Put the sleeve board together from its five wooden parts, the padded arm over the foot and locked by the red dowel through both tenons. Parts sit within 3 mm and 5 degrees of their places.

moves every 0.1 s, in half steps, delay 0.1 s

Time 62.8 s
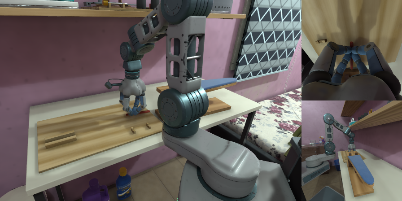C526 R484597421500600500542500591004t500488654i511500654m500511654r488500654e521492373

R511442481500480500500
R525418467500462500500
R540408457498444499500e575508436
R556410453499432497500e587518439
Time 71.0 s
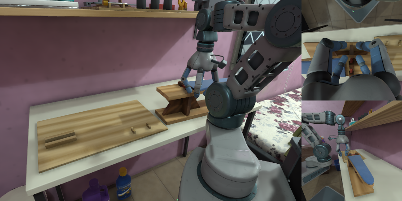C526 R551566414500600500406500535060t500461658i538500658m500540657r460500658e577502346

R514438473e533508491
R510448480e535500503
R507464488e518500503
R500480494e504500501
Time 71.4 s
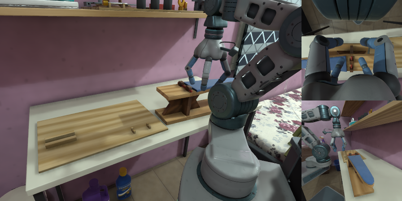C526 R554554409500600500406500535069t500456658i544500657m500544657r455500657e583503344

Re499500502
hold
R500500500
hold
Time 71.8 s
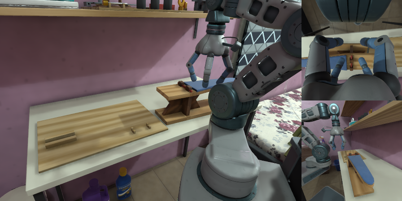C526 R554553409500600500406500535069t500456658i545500657m500544657r455500657e583503344

hold
hold
hold
hold
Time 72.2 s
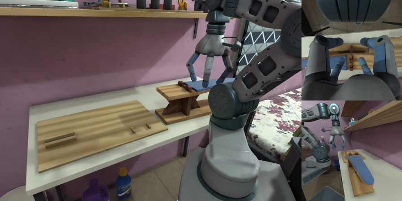C526 R554552409500600500406500535069t500456658i545500657m500544657r455500657e583503344

hold
hold
hold
hold
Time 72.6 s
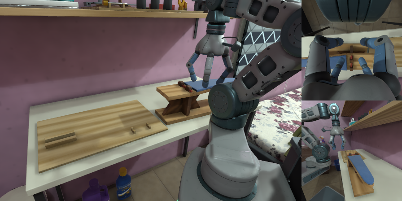C526 R554552409500600500406500535069t500456658i545500657m500544657r455500657e583503344

done
